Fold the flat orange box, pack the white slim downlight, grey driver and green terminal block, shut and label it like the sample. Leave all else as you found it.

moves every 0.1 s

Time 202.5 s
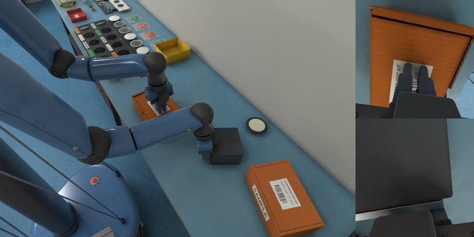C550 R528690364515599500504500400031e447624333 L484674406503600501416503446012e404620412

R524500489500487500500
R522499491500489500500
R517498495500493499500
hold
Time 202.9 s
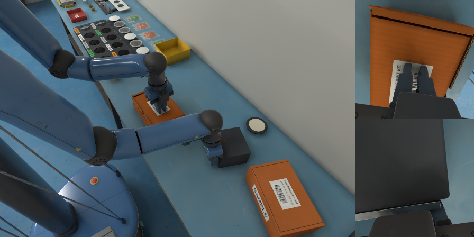C550 R534690360515599503520500402031e451623332 L484674406503600501416503446012e404621412

hold
hold
hold
R491491498500500500540 L502494500
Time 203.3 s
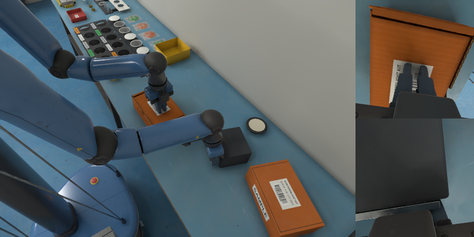C550 R534689360516599503520500402031e451623332 L484674406502600501416503446012e404621412

R475481494 L501481501500500500540
R468470491 L496464505500500500540
R470458491 L487455510500500499540
R472453492500499500500 L478458518498498492540
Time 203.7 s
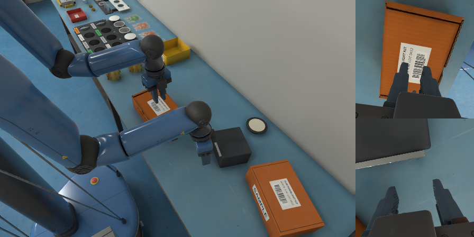C550 R522675356516599503521500402063e439626328 L482658409505600501416505446029e403621413

R472454492500497500500 L471467525497496486540
R472456492501491498500 L466476531496494486534
R472458492502484496500 L464482533495493489500
R474462492502478495500 L463487535493491492500
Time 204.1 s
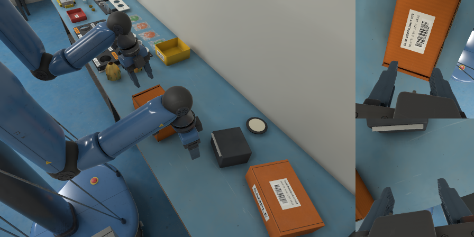C550 R510656353519598508537501407071e430628325 L467648423524597495424516437056e384627417

R478469493502476494500 L463491535492489494500
R487483496502485496500 L462494535492489494500
R496495498501495499500 L464497533492490494500
R500499500 L479499520495493496500
